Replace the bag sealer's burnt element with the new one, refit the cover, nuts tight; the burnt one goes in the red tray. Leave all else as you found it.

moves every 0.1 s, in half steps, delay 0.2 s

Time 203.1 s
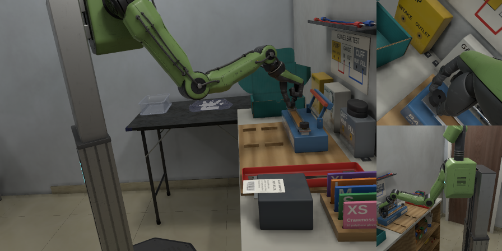C518 R588590553500600500598500519006t504531625i527561625m506545569r490542561e498556519

Rt512509497i493492497
Rt511510497i494491497
Rt510511497
Rt505498500i497503500
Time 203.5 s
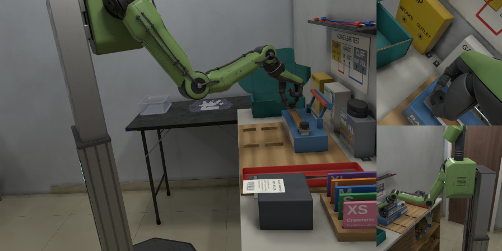C518 R588590554500600500598500519011t512528624i518564626m506545569r490541561e498556519

Rt503494500i498506500
hold
Rt494496500i504503500
Rt487501500i511499500
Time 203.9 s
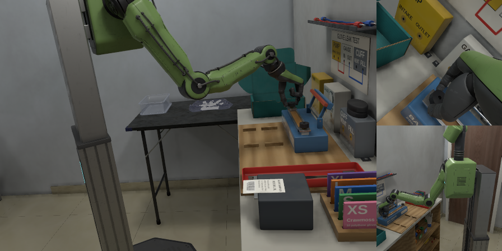C518 R588590553500600500598500519018t516524624i515569626m506545569r490541561e498556519

Rt483506500i516494500
Rt486508500i514492500
Rt495509500i506491500
Rt503511499i497490498
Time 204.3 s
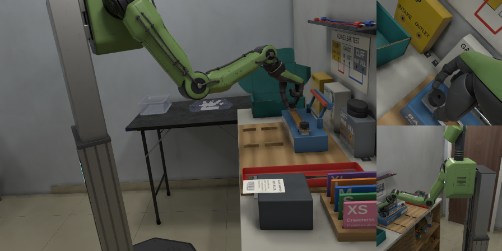C518 R588590553500600500598500519013t499527625i531565626m506545569r490541561e498556519

Rt509512499i493488497
Rt510507500
Rt509505500i495493498
Rt509505499i494493497
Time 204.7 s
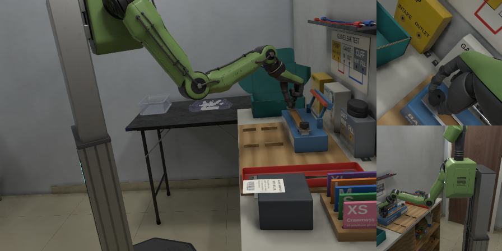C518 R588590553500600500598500519002t501534625i529559625m506545569r490541561e498556519

Rt510505499i493494497
Rt512505498i493494497
Rt514506498i493494497
Rt515507498i493493497
Rt516508498i494492497
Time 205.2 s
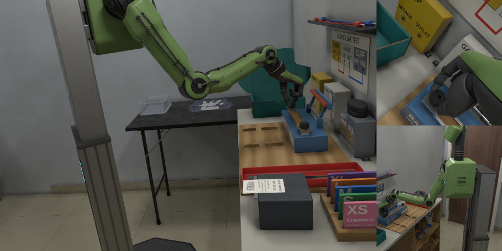C518 R588590553500600500598500519006t502532624i524562625m506545569r490541561e498556519

hold
Rt511509498i498491498
Rt510504499i498497499
Rt510496500i498504500
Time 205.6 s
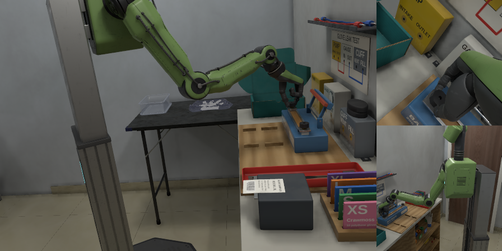C518 R588590554500600500598500519011t507529624i517564625m506545569r490541561e498556519

Rt509494501i497506500
hold
Rt500497500i499502500
Rt499499500
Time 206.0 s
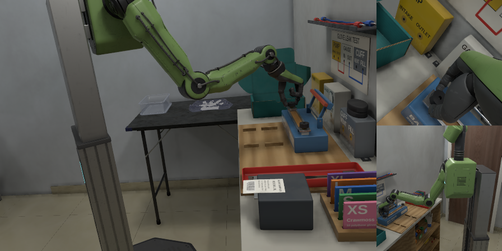C518 R588590553500600500598500519019t517523624i514570626m506545569r490541561e498556519

Ri501500500
Ri500501500
Ri500501500m500499504r500499503
Rt499500500r500499505
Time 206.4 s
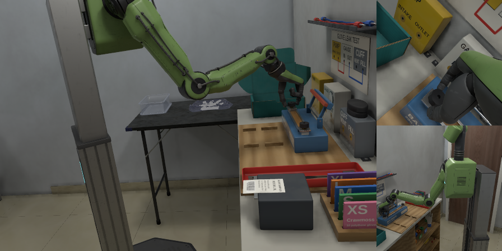C518 R588590553500600500598500519020t516522624i515570626m506545569r490541561e498556519

Rt499499500i500502500m500499504
R500488500t499490500i500510500
R500474500t500482500i500518500
R496456500t500476500i500524500
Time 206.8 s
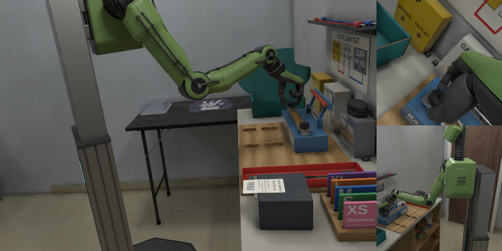C518 R588590553500600500598500519021t515522624i515573626m506543574r490540566e498556519

R487446499t501474499i501525498
R463444497499498498500t500482498
R436452494
R423462493500496500500
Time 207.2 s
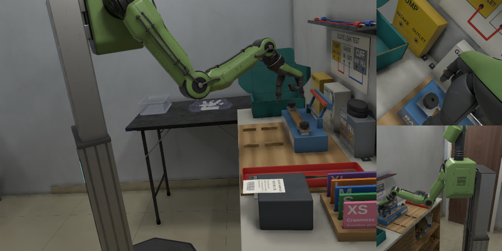C518 R585580552501600500598500519068t515491623i515604624m506543574r490540566e498556518

R426466491
R438472493
R449476496501498502500
R461482498
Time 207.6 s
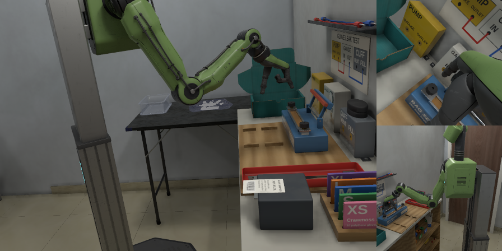C518 R571573551501600500598499521072t515488623i516606624m506543574r490540566e489560516

R470488499
R482492498
hold
hold
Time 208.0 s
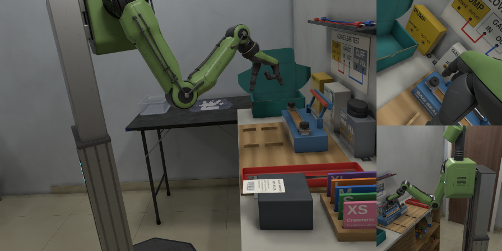C518 R564570550501600500598499522072t515488623i516606624m506543574r490540566e486561515

hold
hold
hold
hold
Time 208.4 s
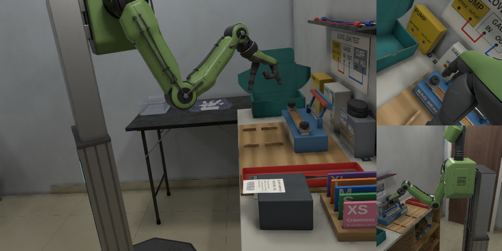C518 R564569550500600500598500521072t515488623i516606624m506543574r490540566e486561515

hold
hold
hold
hold
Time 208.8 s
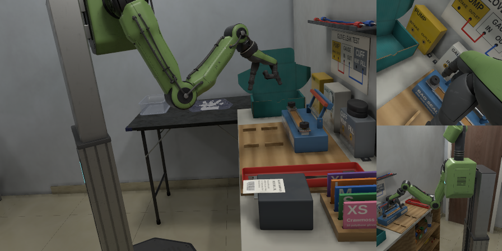C518 R564569550500600500598500521072t515488623i516606624m506543574r490540566e486561515

hold
hold
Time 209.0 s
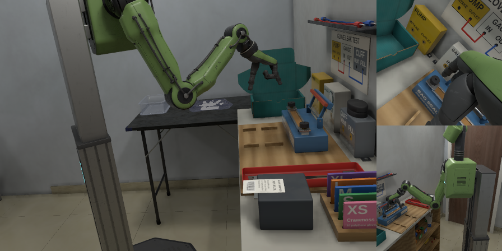C518 R564569550500600500598500521072t515488623i516606624m506543574r490540566e486561515

hold
hold
hold
hold
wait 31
done
